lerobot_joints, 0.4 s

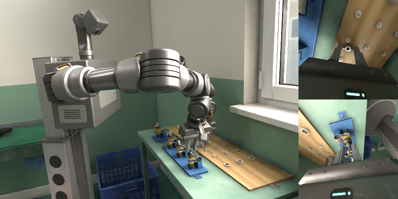R joints 97 25 -109 99 -57 19 50, 499 -101 93, -17 33 -93, -89 -45 0, 22. L joints 96 -1 -127 69 -69 21 106, 560 118 20, -12 17 -98, 81 59 0, 39. Torso joints 676. Base. Camera 481 -899 455, -17 97 -19, 98 16 -7
{"right_j1.pos": 97.1, "right_j2.pos": 24.8, "right_j3.pos": -108.9, "right_j4.pos": 98.7, "right_j5.pos": -56.8, "right_j6.pos": 18.6, "right_j7.pos": 49.7, "right_grip.pos": 20, "left_j1.pos": 95.6, "left_j2.pos": -1.3, "left_j3.pos": -127.1, "left_j4.pos": 69.1, "left_j5.pos": -68.6, "left_j6.pos": 21.4, "left_j7.pos": 105.7, "left_grip.pos": 35, "t1.pos": 675.8, "forward.pos": 0.0, "left.pos": 0.0, "turn_left.pos": 0.0}

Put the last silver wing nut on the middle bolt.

{"right_j1.pos": 98.6, "right_j2.pos": 25.3, "right_j3.pos": -107.9, "right_j4.pos": 99.8, "right_j5.pos": -57.8, "right_j6.pos": 19.5, "right_j7.pos": 50.7, "right_grip.pos": 29, "left_j1.pos": 97.0, "left_j2.pos": -0.8, "left_j3.pos": -126.2, "left_j4.pos": 70.7, "left_j5.pos": -69.5, "left_j6.pos": 21.7, "left_j7.pos": 106.2, "left_grip.pos": 26, "t1.pos": 675.9, "forward.pos": 0.0, "left.pos": 0.0, "turn_left.pos": 0.0}
